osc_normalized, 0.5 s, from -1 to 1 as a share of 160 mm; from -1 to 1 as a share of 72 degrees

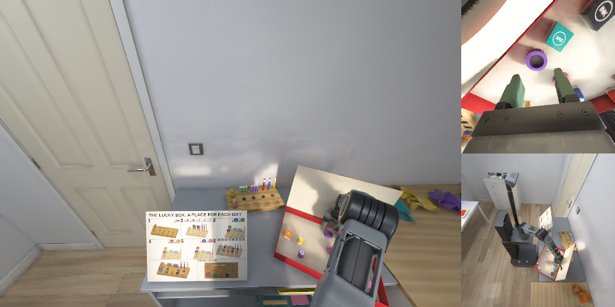R 488 -338 70, 0 0 -100, -83 -56 0, 55. Base. Camera 30 167 808, 85 1 -53, 1 -100 0

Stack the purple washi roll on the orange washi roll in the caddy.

[0.005, -0.007, -0.114, 0.000, 0.000, 0.000, -0.16, 0.000, 0.000, 0.000]
